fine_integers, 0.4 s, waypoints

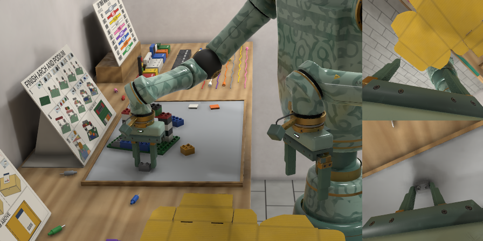R 510 -190 31, 2 0 -100, 80 -60 2, 37. L 318 320 168, 0 0 -100, -1 -100 0, 110. Base. Camera 905 1207 736, -32 -87 -37, -93 36 -6
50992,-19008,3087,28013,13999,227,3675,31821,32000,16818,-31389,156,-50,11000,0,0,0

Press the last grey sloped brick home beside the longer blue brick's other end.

50889,-19187,3536,28225,13572,211,0,31822,32007,16809,-31389,155,-51,11000,-2,0,-2
